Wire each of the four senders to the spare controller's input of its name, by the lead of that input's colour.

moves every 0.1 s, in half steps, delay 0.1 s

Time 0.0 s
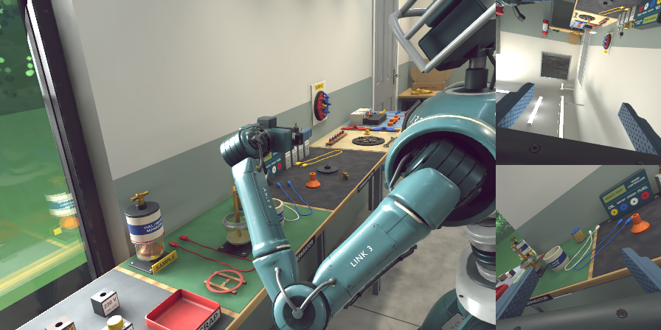C519 R599615532405507531532534589110e683618447 L515558459546507588412494547110e510611365

hold
R500494500 L500494500
R500480500e500482500 L500480500e498480501
R500464500e500464500 L500464500e500464500
R500456500e500454500 L500454500e500454500
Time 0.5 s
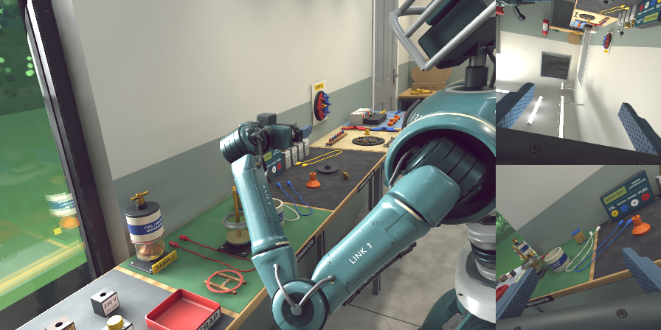C519 R599612532405507531532534589110e683617447 L515555459546507588412494547110e510609365

R500460500e500456500 L500460500e502458499
R500470500e498466499 L500472500e504468499
L500488500
hold
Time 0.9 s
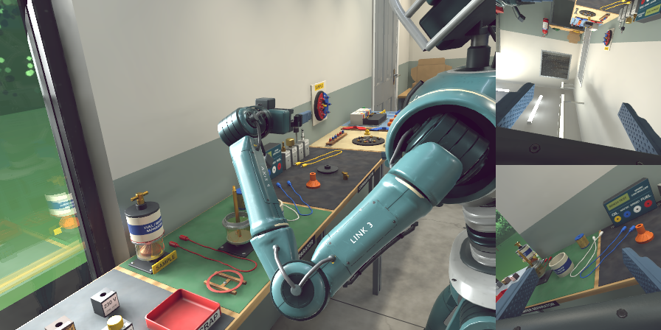C519 R599605532405507531532534589110e683608447 L515548459546507588412494547110e510601365

hold
hold
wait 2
B501497498
B503493496
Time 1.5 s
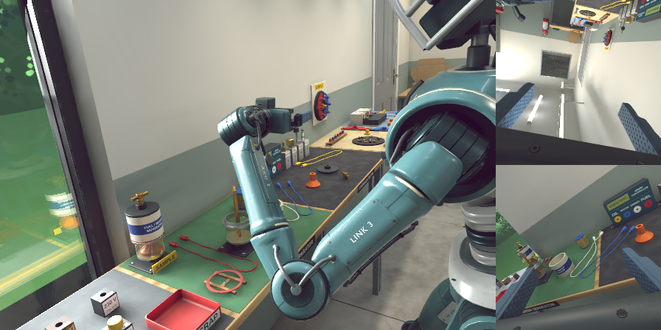C519 R599605532405507531532534589110e683607447 L515548459546507588412494547110e510601365

B505488493
B507483491
B509478488
B510475486
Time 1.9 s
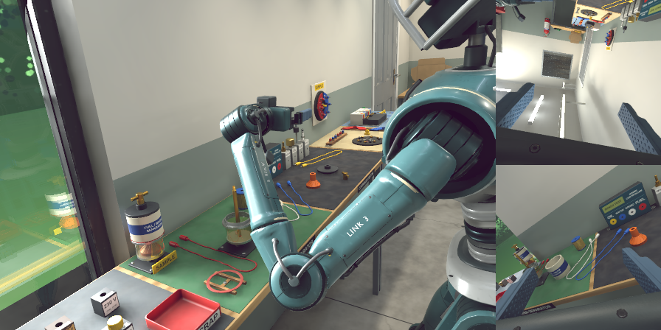C519 R601605537406507533533534588110e684607450 L517548465548507588413494548110e510601371

B511471484
B512468482
B513466480
B514464479
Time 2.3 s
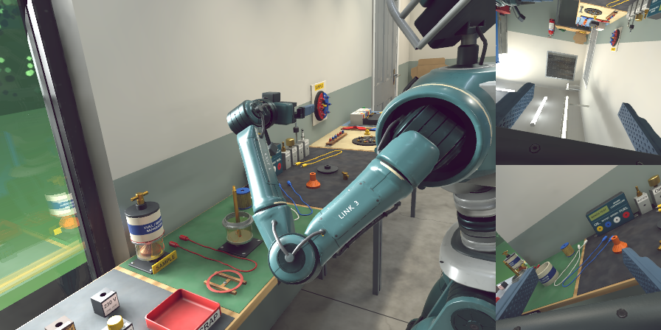C519 R610605549407507537537534586110e688607459 L522548482552507585415494552110e511601388

B515462479
B516460478
B516460478
B515461478
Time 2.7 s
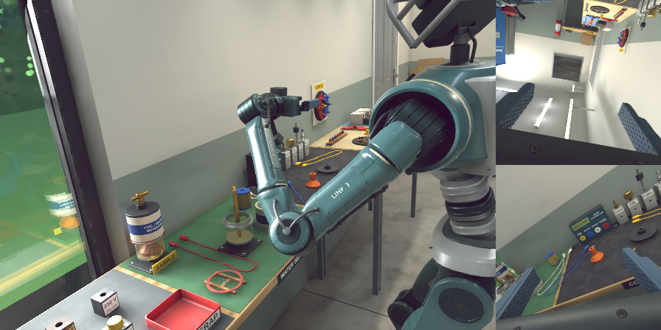C519 R621605566410507543543534584110e694607471 L529548504557507582418494557110e513601411

B515461478
B514462478
B514464480
B513467481
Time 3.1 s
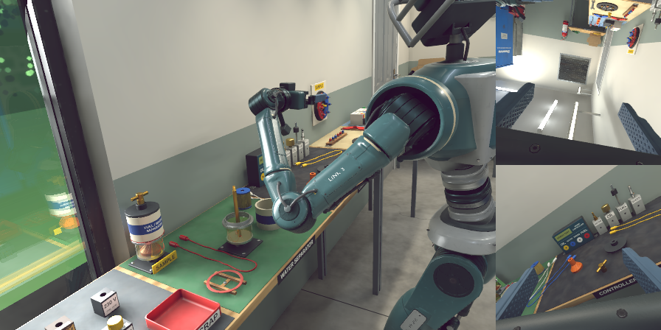C519 R635605582413507549548534581110e701607483 L539548526562507578422494562110e516601435

B512470483
B510473485
B509477487
B508481489
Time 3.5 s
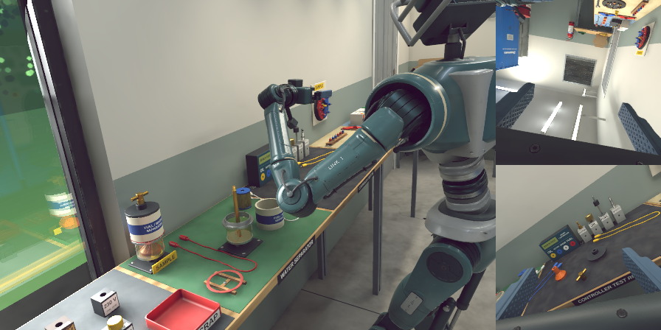C519 R646605594415507553552534579110e707607492 L547548544566507575425494566110e520601453

B506485491
B504490494
B502495497
B504497496
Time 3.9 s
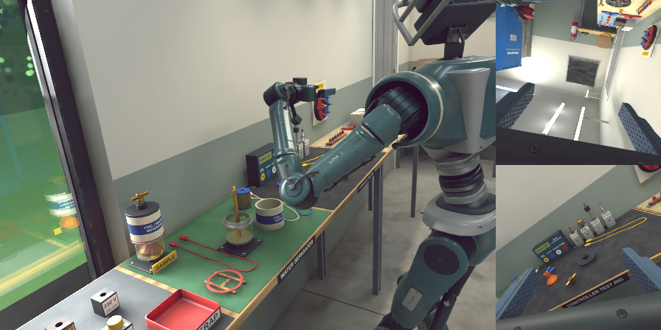C519 R652605600417507555554534577110e711607496 L552548552568507573427494568110e522601462

B512494487
B524487473
B537479459
B547473448
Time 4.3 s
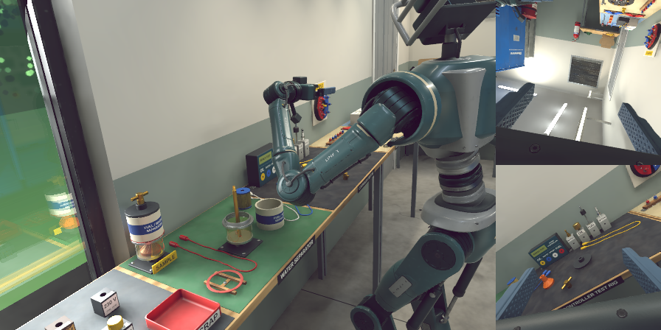C519 R655605604419507558557533575110e710607499 L553548560571507571430494571110e520600472

B553470441
B555468438
B554469439
B549471444
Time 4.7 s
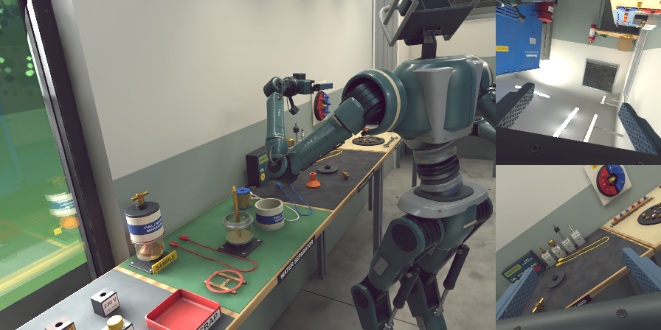C519 R669605624430507571568534565110e706607510 L562548597581507558442494581110e515601515

B542476452
B531482464
B519490477
B507496491
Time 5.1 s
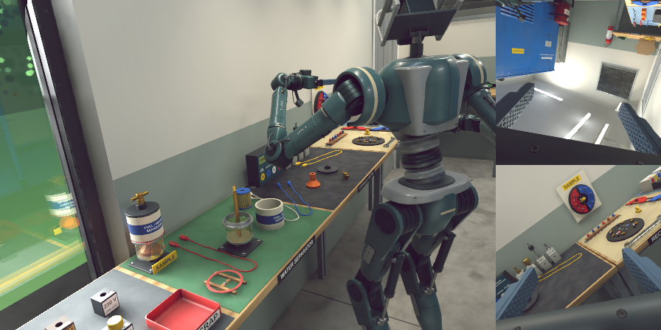C519 R684605639440507580577534554110e705607521 L574548628589507546455494589110e516600553

hold
hold
hold
hold
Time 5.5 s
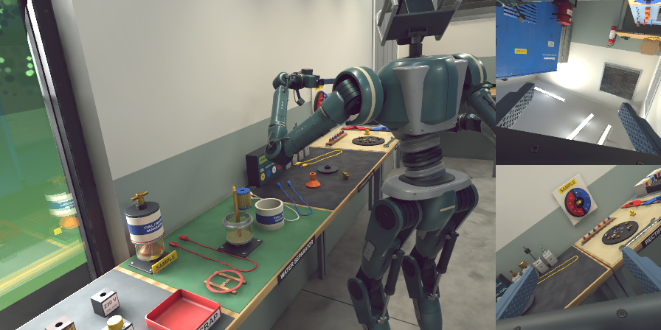C519 R686605640441507581578534553110e705607522 L576548630589507545456494589110e517600556

hold
hold
L494508493497504505460
L486520485494510510460
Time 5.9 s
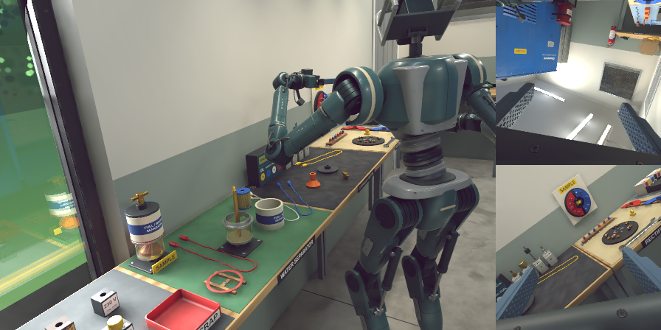C519 R686605640442507581578534553110e705607522 L576548630589507544456494590110e517600556

L475530478494516516460
L469538471491522521460
L466542466490526525460
L465544464491526527460
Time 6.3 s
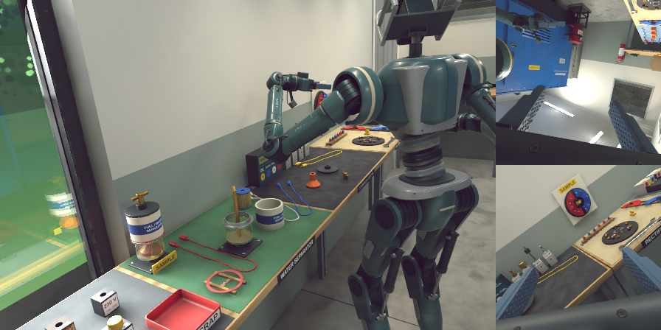C519 R686605640442507581578534553110e705607522 L571555625592521532469494595079e514598555

L467544463493528527460
L468544465493528529467
L469542469496528530500
L471542471496528530500e485470504
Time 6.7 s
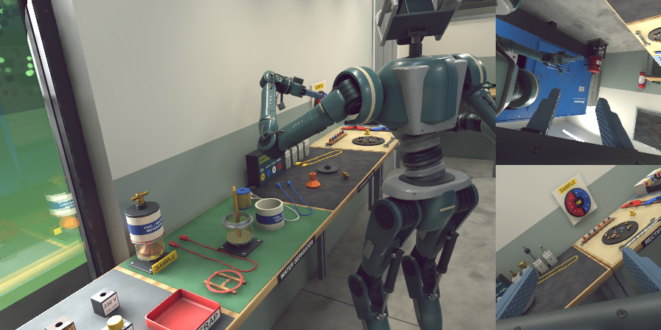C519 R686605640442507581578534553110e705607522 L564564617591540512489495599043e511593555

L472540473498528530500e476458496
L472538474500528529500e472448489
L474538474502528531500e474448489
L476536473504528530500e479452491
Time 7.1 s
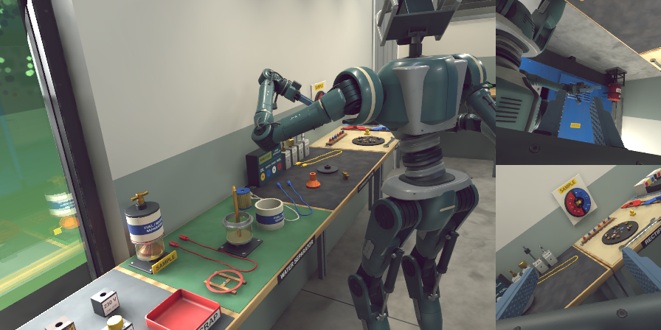C519 R686605640442507581578534553110e705607522 L558572612581559495510496599032e506585554

L477536475504528530500e481454493
L477534477506528528500e483454490
L477534477507528527500e488460493
L478532479510528528500e489464491
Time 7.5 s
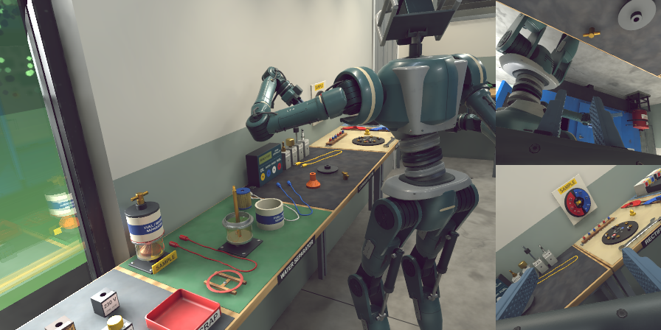C519 R686605640442507581578534553110e705607522 L553580606565574482531496595032e502575552

L480532481512528528500e489460489
L480532481511528526500e490462488
L480530481513528525500e492466486
L481532483515528525500e490464480
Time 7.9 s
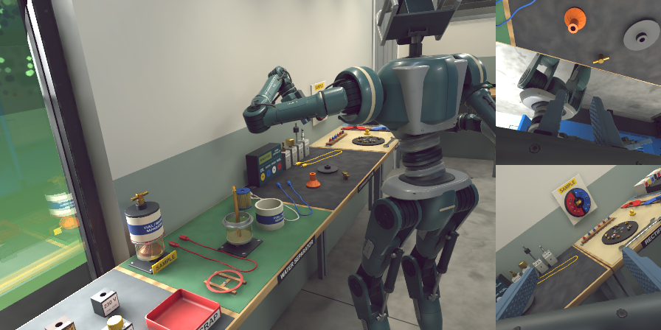C519 R686605640442507581578534553110e705607522 L549586602545587477550497587032e500567550

L481534484515526525500e493472481
L481534484517526522500e494488477
L480534487518528520500
L480538487518528520500
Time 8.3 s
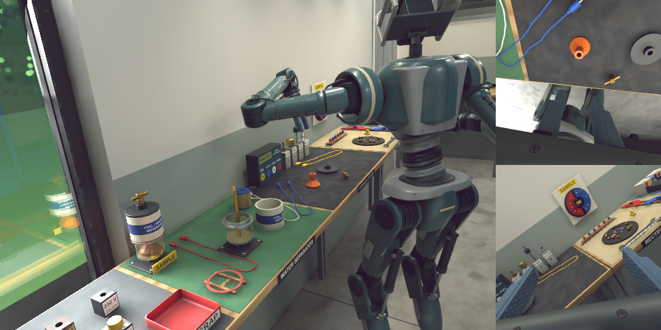C519 R686605640442507581578534553110e705608522 L545593599525595481566498575032e499562546

L480540489520526519500
L483542490519526517500
L481544493521526515500
L481546493521524515500
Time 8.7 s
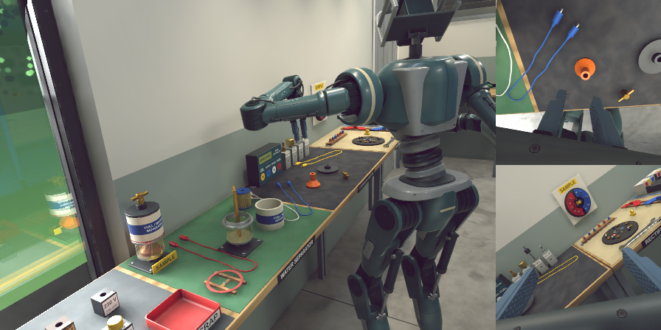C519 R686605640442507581578534553110e705608522 L541601597510599490578498562032e498563540

L482548495523524514500
L482550497522524513500
L481554499522526513500
L482556501522524511500
